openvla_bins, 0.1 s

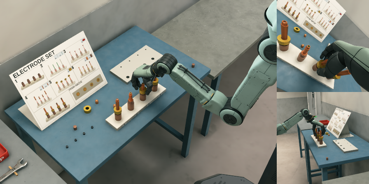R 20 -15 1794, 1 68 74, -73 -50 47, 40, tips 18 26 149, 30 85 150, 8 85 149, -13 49 74. Base. Camera 1402, 0 -68 -74

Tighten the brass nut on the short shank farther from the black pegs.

128 128 128 128 111 110 88 128 128 128 128 128 128 128 128 128 128 128 128 128 128 128
